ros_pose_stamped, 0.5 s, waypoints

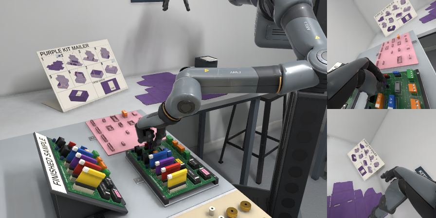R 508 -196 1239, 0 0 -100, 100 0 0, 96, tips 17 -13 122, 29 106 123, 6 107 125, -18 107 121. L 393 543 904, 6 -6 -100, -98 21 -7, 0, tips 16 -40 123, 24 -53 125, 6 -45 64, -14 -42 57. Base. Camera 159 1225 1342, 26 -88 -41, -96 -28 0
right_pose: {position: {x: 0.5076, y: -0.1961, z: 1.2388}, orientation: {x: -0.707, y: -0.707, z: 0.000, w: 0.000}}
right_gripper: {position: 0.0960}
right_thumb: {thumb_x: 0.0168, thumb_y: -0.0127, thumb_z: 0.1219}
right_index: {index_x: 0.0291, index_y: 0.1060, index_z: 0.1235}
right_middle: {middle_x: 0.0056, middle_y: 0.1070, middle_z: 0.1246}
right_ring: {ring_x: -0.0180, ring_y: 0.1068, ring_z: 0.1211}
left_pose: {position: {x: 0.3931, y: 0.5430, z: 0.9044}, orientation: {x: -0.628, y: 0.777, z: -0.042, w: 0.002}}
left_gripper: {position: 0.0000}
left_thumb: {thumb_x: 0.0155, thumb_y: -0.0402, thumb_z: 0.1232}
left_index: {index_x: 0.0240, index_y: -0.0529, index_z: 0.1249}
left_middle: {middle_x: 0.0056, middle_y: -0.0448, middle_z: 0.0635}
left_ring: {ring_x: -0.0135, ring_y: -0.0424, ring_z: 0.0568}
base: {forward: 0.0000, left: 0.0000, turn_left: 0.000}

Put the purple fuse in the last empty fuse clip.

right_pose: {position: {x: 0.5077, y: -0.1962, z: 1.2388}, orientation: {x: -0.707, y: -0.707, z: 0.000, w: 0.000}}
left_pose: {position: {x: 0.3916, y: 0.5451, z: 0.9016}, orientation: {x: -0.642, y: 0.765, z: -0.055, w: 0.004}}
left_thumb: {thumb_x: 0.0205, thumb_y: -0.0582, thumb_z: 0.1162}
left_index: {index_x: 0.0230, index_y: -0.0338, index_z: 0.1159}
left_middle: {middle_x: 0.0056, middle_y: -0.0443, middle_z: 0.0638}
left_ring: {ring_x: -0.0133, ring_y: -0.0417, ring_z: 0.0573}
